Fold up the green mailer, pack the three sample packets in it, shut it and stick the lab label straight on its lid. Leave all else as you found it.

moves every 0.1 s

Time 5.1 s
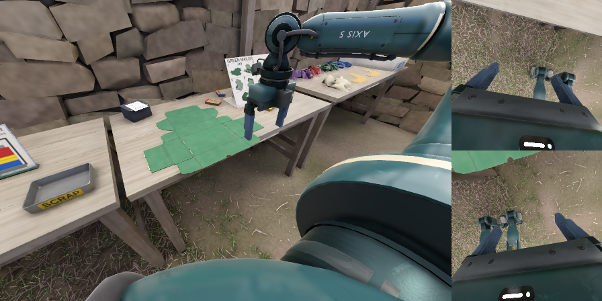C540 R529557341500600500583500555110e599503311 L383570258500600500583501555110e387501185 E467540

R500500500500500500495 L500500500500500500488
R491499497496508508500 L489500488503492498500
R478497492491520520490 L471500470507480496475
R472493491487525525500 L469505465509477493500
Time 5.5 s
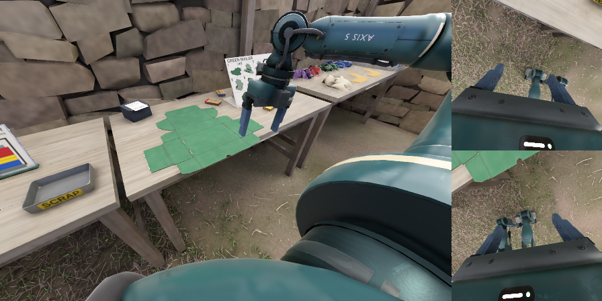C540 R523556339481598493590520538100e601507311 L375570250503600507572493569087e386508175 E467540

R474490493487523522500 L480512474508481491500
R477490497487521519495 L488515482507484490486
R476486498485523521500 L497521493508486488500
R473479500481526524495 L507528505509489485482
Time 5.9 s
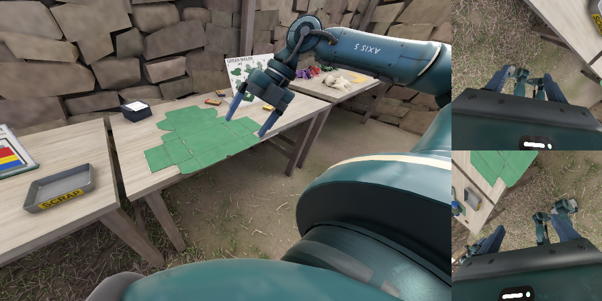C540 R513550337447584486585553498091e607518311 L372578245517596522551472581066e385536163 E467540

R475478502481523522500 L513527513507494486500e501532499
R483482503484516516500 L513518515504498490500e498468501
R489485504487512512500 L513512517503500493500e497436508
R490486504489511511500 L514510519503501494500e496444518
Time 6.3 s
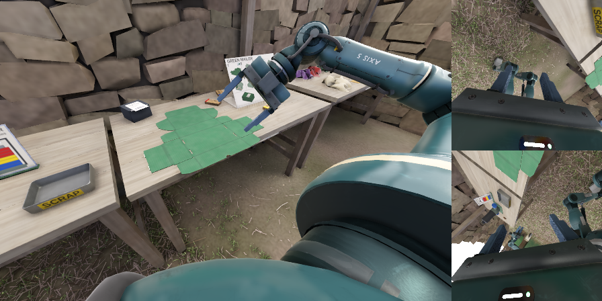C540 R506542339426565484566567465090e609527311 L377586251530591529543460581058e385532164 E467540

R489485504488512512496 L515510522503502494488e495460524
R487478508482515515500 L523508531502505494500e492463539
R485472512475518519495 L531506542501509495484e490467552
R486468517470520522500 L538503548500512497500e492473561
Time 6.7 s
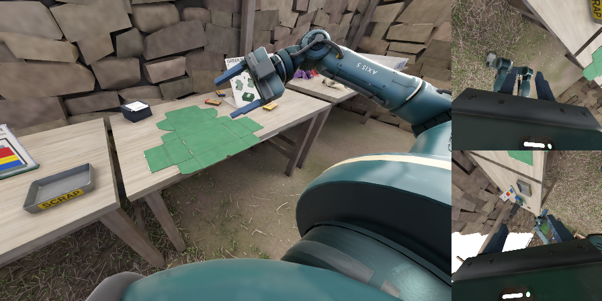C540 R500532342409540487537563432081e610535312 L388590266540587527548455575033e382515180 E467540

R489466520468520523495 L541499550499515500483e497476565
R493466523466518523500 L542493548497517506500
R496468526465516523495 L541488545495517512484e512475566
R499473528464514522500 L532484538493516519500e517478557
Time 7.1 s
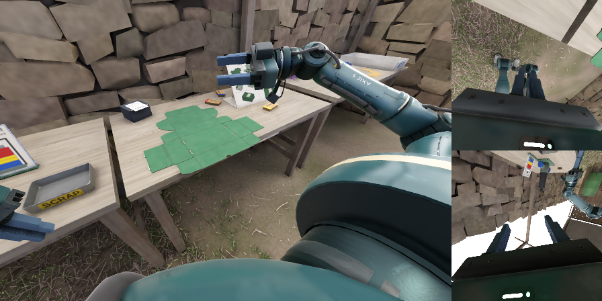C540 R497518353400504502499525403071e609543312 L405586286534593512569467564007e383505208 E467540

R500475529463513521496 L521481531493514525489e521481550
R500480530462511520500 L508482522494510525500e517489536
R501484530462509520495 L499484514495506521500e506503522
R501491525469507516500 L496490507497503513500e499508510
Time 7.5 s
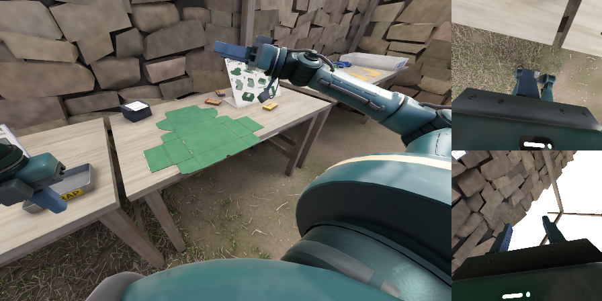C540 R497510365404481521486467407062e609541312 L408579295502600500583498556000e389500225 E467540

R501497519477505511500
R500499515482503509500
R499498513483502508500
R498499514481502509495
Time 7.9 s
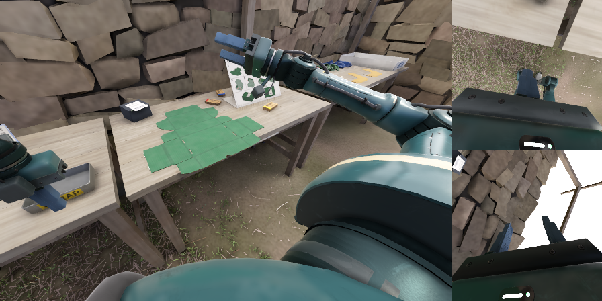C540 R498509372408476532488440421058e608542313 L408578295500600500583500555000e389501225 E467540

R498503519473503512500
R496508524466504515495
R494510523465503514500
R493512519468502513500
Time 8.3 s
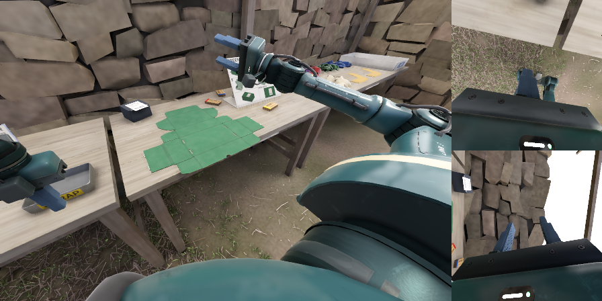C540 R496512382415477547501409458052e605543317 L408579295500600500583500555000e389501225 E467540

R492516518466502512495
R488523517462502512500
R485527515459503512494
R482534510457503512500
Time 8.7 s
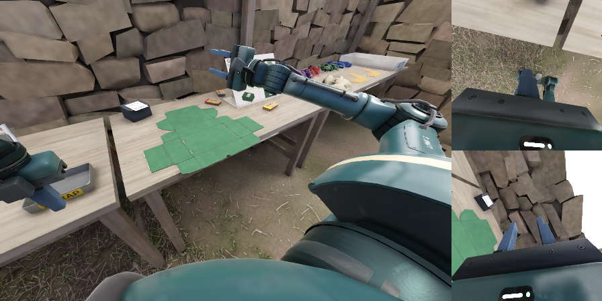C540 R490522389420493559519403514041e600542322 L408578295500600500583500555000e389501225 E467540

R479536504456503510495
R477538498456504508500
R477540491456505505494
R477542484456506503500
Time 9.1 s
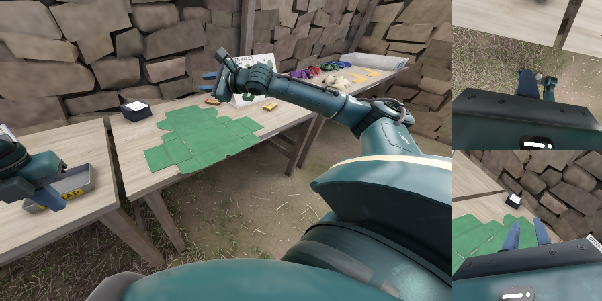C540 R481539387423525559532434569030e592543328 L408578295500600500583500555000e389501225 E467540

R479543477456507500494
R482543471457509496500
R488541465458511492493
R494539459459513488500
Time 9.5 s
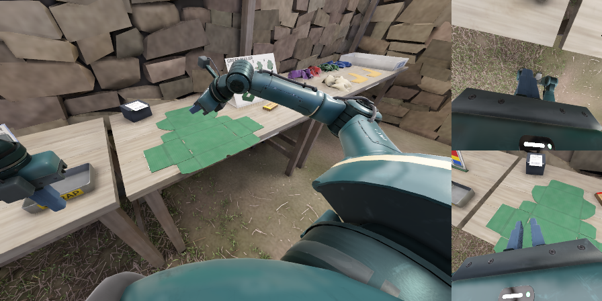C540 R474558373434563541541485590017e581545335 L408579295500600500583500555000e389501225 E467540

R502536456462516484493e474494512
R512531453465518480500
R521524453469520476497
R530517454473523472500
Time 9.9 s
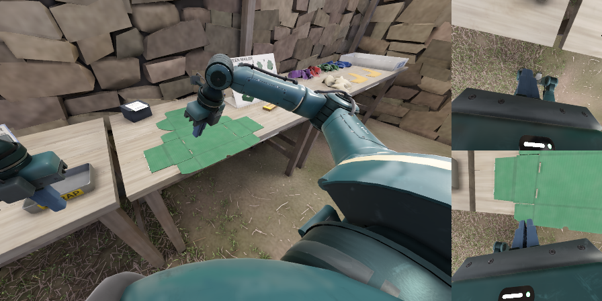C540 R480570353467593515565511575003e570543339 L408579295500600500583500555000e389501226 E467540

R534509460478522471495
R531502470486518476500e484488505
R522499482492512483500e491487502 Le500500500
R511499492496506491500e495492501
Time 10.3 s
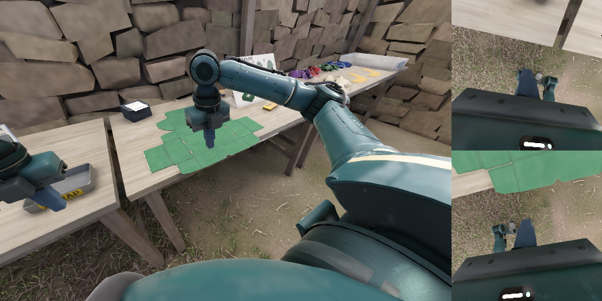C540 R491571341499600500583501556000e563538341 L408579295500600500583500555000e389501226 E467540

R503500498e500496500
Re499498500
hold
hold
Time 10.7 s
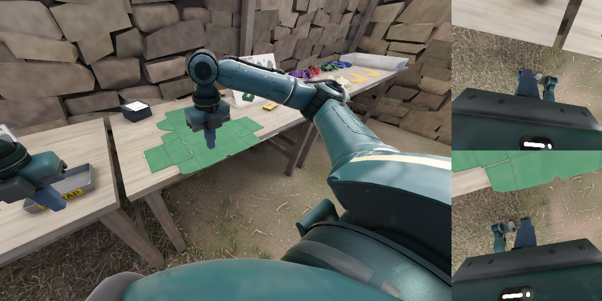C540 R491571341500600500583500556000e563537341 L408579295500600500583500555000e389501226 E467540

L499500500
L498499499
L495498496
L491497494501500501500
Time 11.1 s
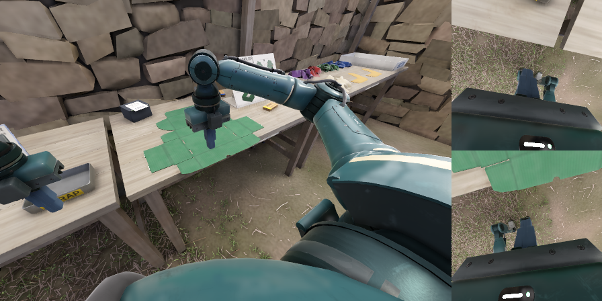C540 R491571341500600500583500556000e563537341 L406578294500600500583500555000e388501224 E467540

L486496491e498496487
L482494488500501501500e499494484
L479493485500501501500e498494480
L478493481e497496477
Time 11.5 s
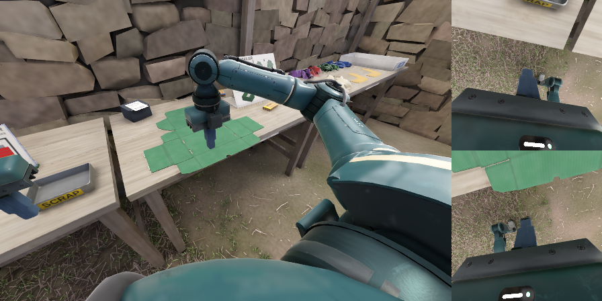C540 R491571341500600500583500556000e563537341 L398575288498600501584501554000e388499218 E467540

L476492478501501501500e497496474
L475492475501502500500e497497469
L475493472501502500500e497499466
L477495469502502499500e498501463
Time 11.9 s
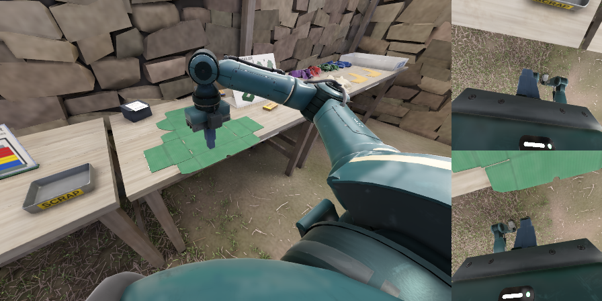C540 R491571341500600500583500556000e563537341 L388572277498600503585500552000e386498204 E467540

L479496468502504497500e498504461
L482499467503505496500e499508459
L485503468505506495500e499514457
L489507472508507495500e499520457
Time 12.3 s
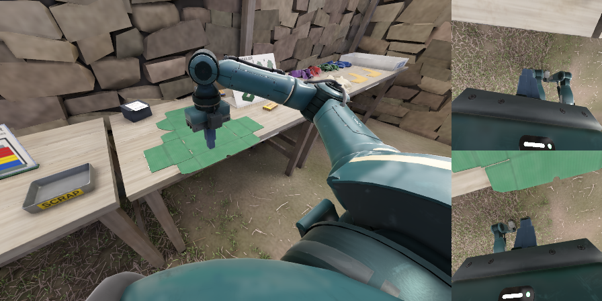C540 R491571341500600500583500556000e563537341 L380572263506599510589490545000e386502186 E467540

L492512479511508494500e499526459
L496516487514509495500e499532463
L498518496518509496500e500537466
L500518506520506496500e500542470
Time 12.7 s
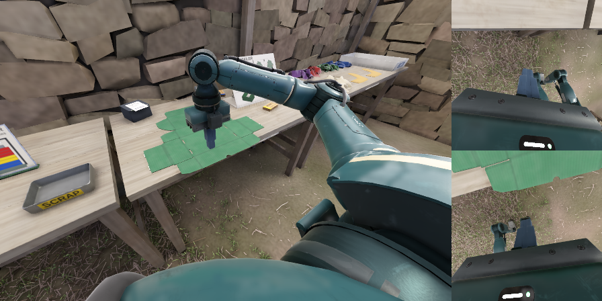C540 R491571341500600500583500556000e563537341 L379579258515593532592475529000e385516169 E467540

L501515515521501496500e499548479
L502510520519495494500e500546485
Re500501501 L502504522515489491500e500540492
L503498521510484488500
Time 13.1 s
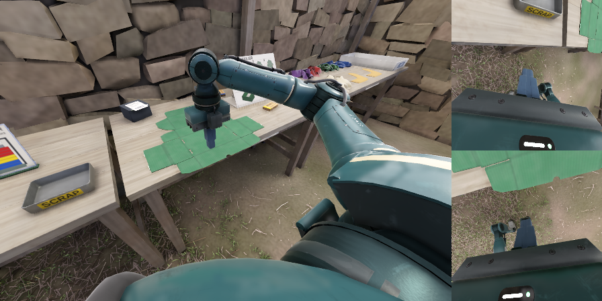C540 R491571341500600500583500556000e563536341 L379582267520580557586458530000e385535162 E467540

L504493520506482485500e498528503
L505490520503481483500e497529507
L507489521501481482500e495522513
L509489521500482482500e495517514
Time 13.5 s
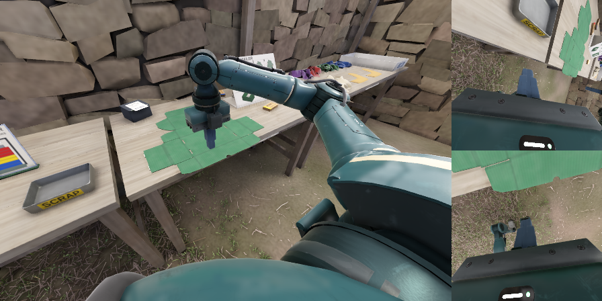C540 R491571341500600500583500556000e563537341 L382579275522572566561438549000e384546165 E467540

L511488522499485483500e494516517
L514489523498488483500e493514520
L517492523497492485500e492510524
L521496522496497489500e492509526
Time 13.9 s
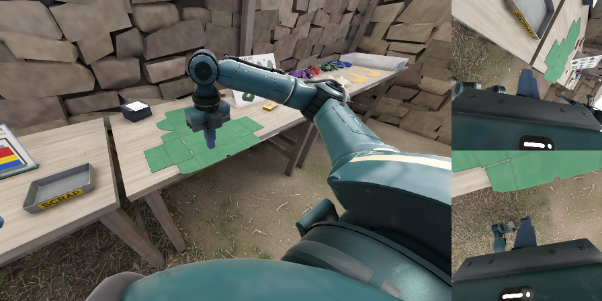C540 R491571341500600500583500556000e563537341 L388575285528569567537428559000e381552174 E467540

L524499521495501493500e492507529
L526503519493505496500e492504532
L527506516492509499500e493501533
L528508514491512502500e493495534
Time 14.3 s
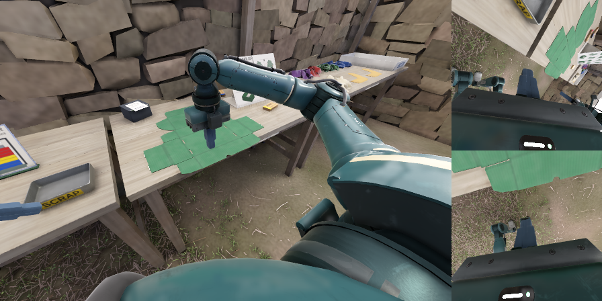C540 R491571341500600500583500556000e563537341 L399577293537574556539433563000e378554188 E467540

L527508511491513504500e494490534
L524507508491513506500e496489533
L520506506490512508500e497487531
L517506504490511509500e498482530
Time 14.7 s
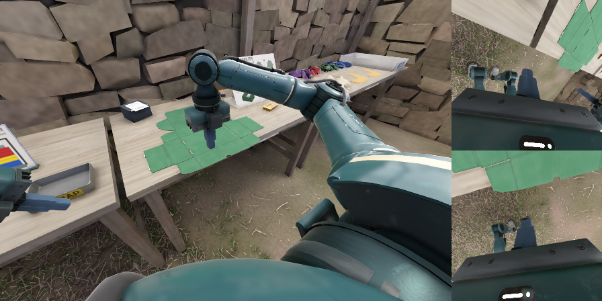C540 R491571341500600500583500556000e563537341 L409580296538585537557447563000e376549202 E467540

L513505503491510510500e500482529
L508503501491510511500e501479526
L505502500491509511500e502478524
Re500501500 L502501499491507511500e503478521
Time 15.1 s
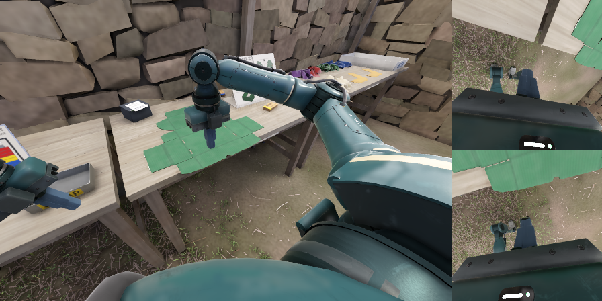C540 R491571341500600500583500556000e563537341 L413581297528594520572466560000e376541214 E467540

L499500498492506511500e504479518
L497498498493505511500e504478514
L495498498493504510500e505480514
L494497498494503509500e505482512
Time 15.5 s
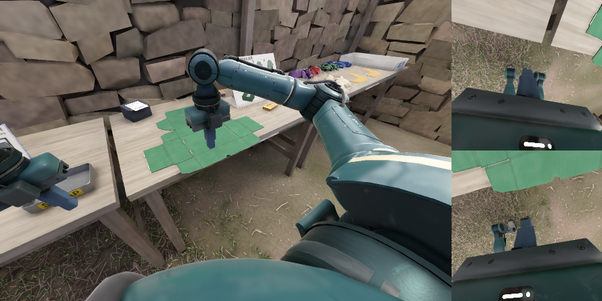C540 R491571341500600500583500556000e563537341 L411580296514599508580484558000e378531221 E467540

L494497497495503509500e505483510
L494496498496502508500e504486507
L495496498496501506500e504488506
L495498498497501505500e503491504
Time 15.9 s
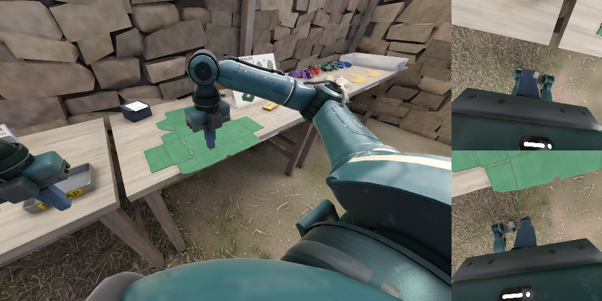C540 R491571341500600500583500556000e563537341 L409579295503600501583496556000e380525224 E467540

L496498499498501504500e502493502
hold
L499500500499500501500
hold
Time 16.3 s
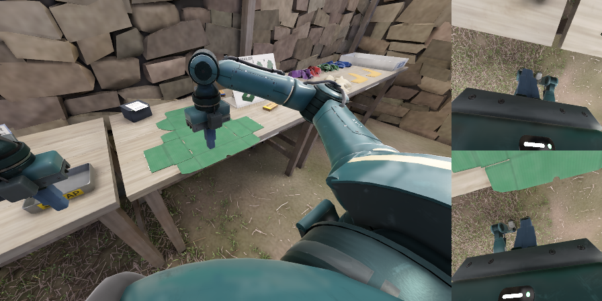C540 R491571341500600500583500556000e563537341 L408579295500600500583500555000e380523225 E467540

L500500500
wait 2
B501499500
B502496500
B504492501
B507488501
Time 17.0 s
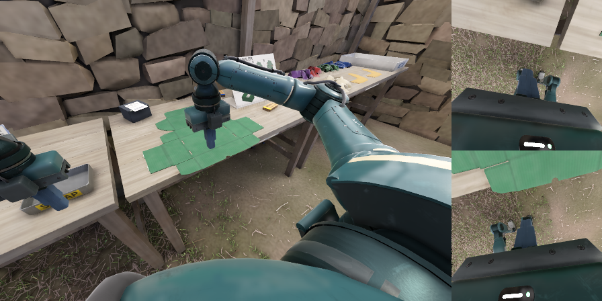C540 R491571341500600500583500556000e563537341 L408579295500600500583500555000e380523226 E467540

B510484501
B512481501
B513477502
B515474502
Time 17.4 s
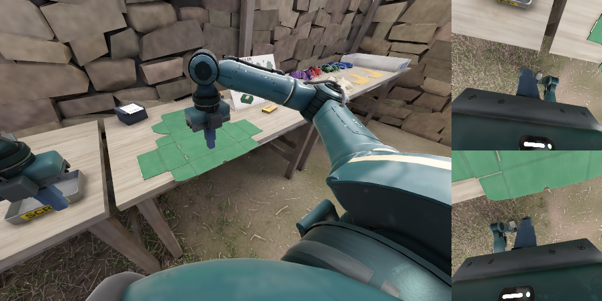C540 R491571341500600500583500556000e563537341 L408579295500600500583500555000e380523226 E467540

B517472502
B518469502
L500500500 B519467502
B520465502
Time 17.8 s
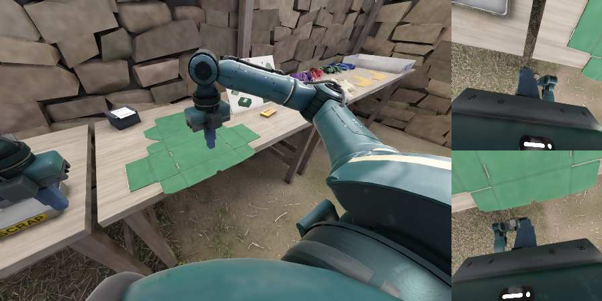C540 R491571341500600500583500556000e563537341 L408579295500600500583500555000e380523226 E467540

B522463502
B522462503
B523462503
B523462503
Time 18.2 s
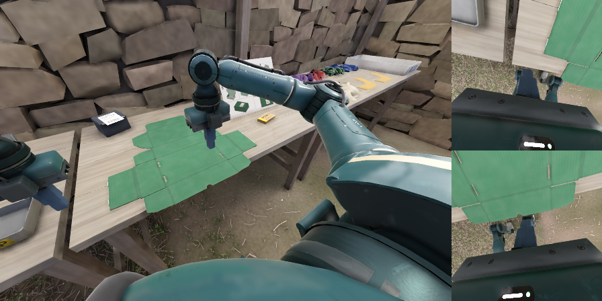C540 R491571341500600500583500556000e563537341 L408579295500600500583500555000e380523226 E467540

B522462502
B522462502
B522463503
B521465503
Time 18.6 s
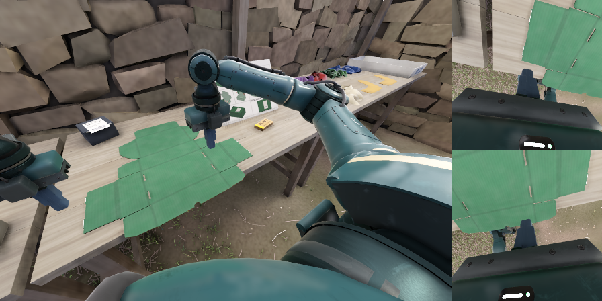C540 R491571341500600500583500556000e563537341 L408579295500600500583500555000e380523226 E467540

B520467502
B518468502
B517471502
B515474502
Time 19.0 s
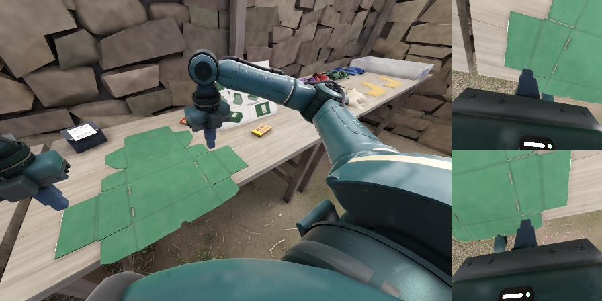C540 R491571341500600500583500556000e563537341 L408579295500600500583500555000e380523225 E467540

B514477502
B512480501
B510483501
B507487501
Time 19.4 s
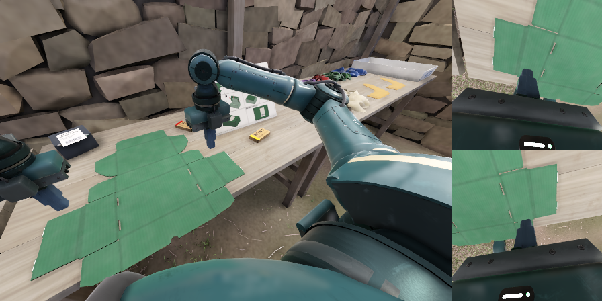C540 R491571341500600500583500556000e563537341 L408579295500600500583500555000e380523225 E467540

B505492501
B503496500
hold
hold
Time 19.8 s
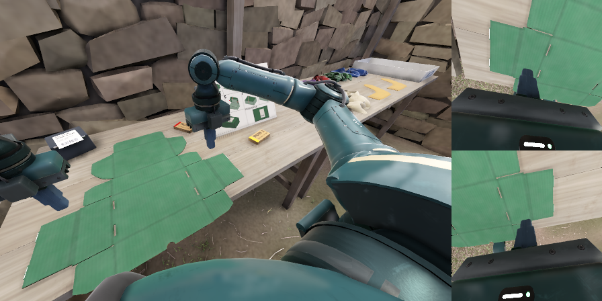C540 R491571341500600500583500556000e563537341 L408579295500600500583500555000e380523225 E467540

hold
hold
hold
E507501
E530505
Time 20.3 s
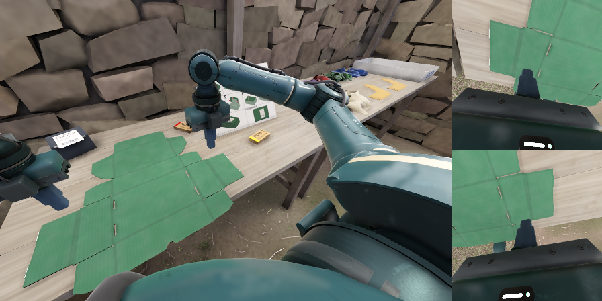C540 R492571341500600500583500555000e563537341 L408579295500600500583500555000e380523226 E467540

E562510
E592515
E606518
E599517
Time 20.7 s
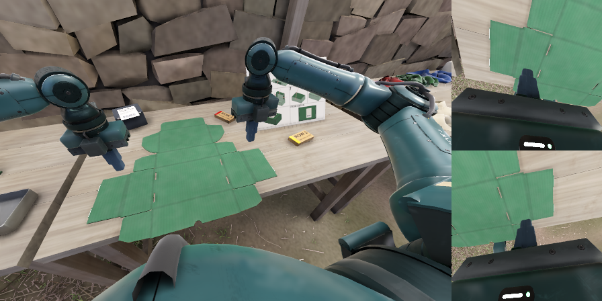C543 R528570340500600500597500526000e596536316 L434577322500600500597500526000e386522266 E485543

E571512
hold
hold
hold
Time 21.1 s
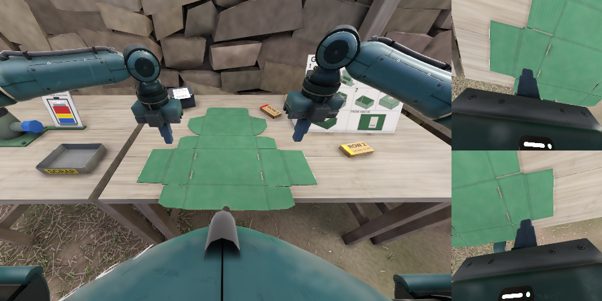C546 R554569331500600500600500502000e614535292 L458577337500600500600500502000e398521293 E499546

hold
hold
hold
R496501501500500501500 L502500497500501500500
R474507508500500508500 L512502484500508500500
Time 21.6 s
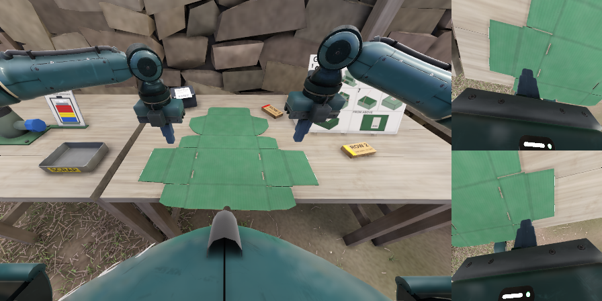C546 R552570331498600500600502501000e614536292 L460577336500600500600500499000e398521294 E500546

R449514516500501516500 L522504470500517500500
R437517519500501523500 L525505465500525500500
R435517519500501528500 L523505467500531500500
R435517519501502531500e486529507 L522505469500533500500e508499506
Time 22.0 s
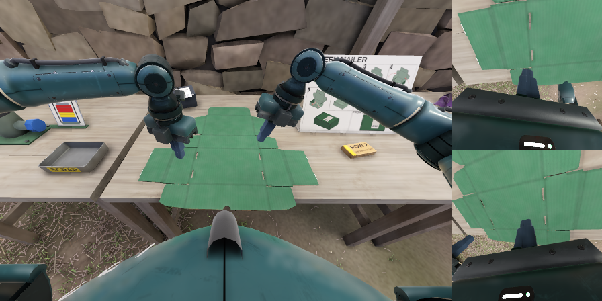C546 R526577339464593500593536500000e606544298 L470579322500600501592501461000e400522296 E500546

R435518519501502531500 L522505469500533500500e511498507
R437520519501501529500 L522505469500534500500e513499508
R443523518500501526500 L522506470500534500500
R459524513500501516500 L522506470500533500500
